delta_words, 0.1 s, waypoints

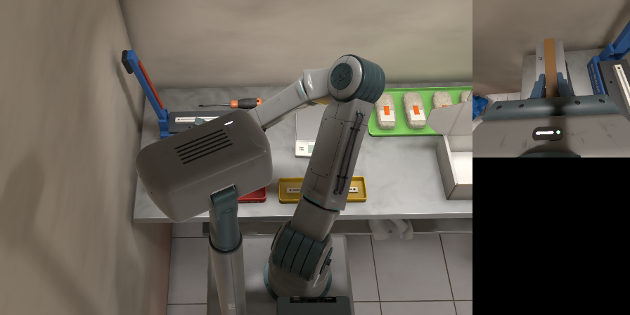R -183 1339 850, -75 66 1, 0 -1 100, 23. Base. Camera 2315, -3 84 54, 100 3 0

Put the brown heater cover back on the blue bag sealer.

R right 37 up 43 away 74 ccw 1 close 23 B500500500
